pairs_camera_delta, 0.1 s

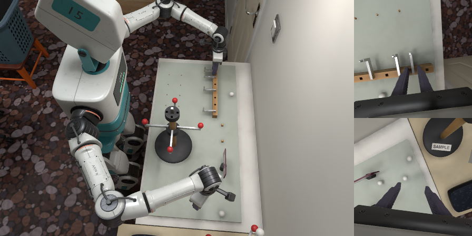R 100 314 1060, 0 49 87, -61 69 -39, 76. L 209 -267 1513, 0 50 87, 7 -86 50, 26. Base. Camera 1235, 0 -50 -87

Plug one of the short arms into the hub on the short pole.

L: position x=+0 y=+0 z=+0 grip=-26 | base forward=+0 left=+0 turn_left=+0.0
